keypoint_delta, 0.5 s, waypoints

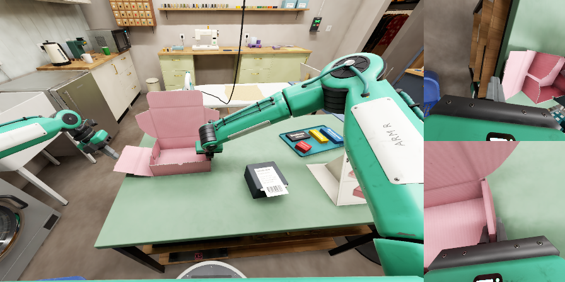R -16 500 474, -4 89 46, 99 0 10, 9. L -429 466 425, 41 91 3, 91 -41 11, 0. Base. Head -1 41. Camera 522, 0 66 75, 100 0 0

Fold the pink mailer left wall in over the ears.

R498513500507498503489498501 L530487505500500502500500502 B500500500
